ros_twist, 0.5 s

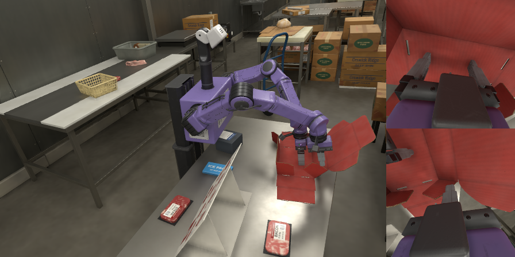R 623 -150 99, 21 2 -98, 97 10 21, 0. L 531 -15 16, 11 1 -99, 10 -99 0, 94. Base. Camera 570 -1236 883, -40 77 -49, 91 40 -12

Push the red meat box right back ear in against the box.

right_twist: {linear: {x: -0.089, y: -0.009, z: -0.017}, angular: {x: 0.02, y: -0.28, z: 0.00}}
right_gripper: {position: 0.000}
left_twist: {linear: {x: 0.000, y: 0.000, z: 0.000}, angular: {x: 0.00, y: 0.00, z: 0.00}}
left_gripper: {position: 0.094}
cmd_vel: {linear: {x: 0.000, y: 0.000}, angular: {z: 0.000}}
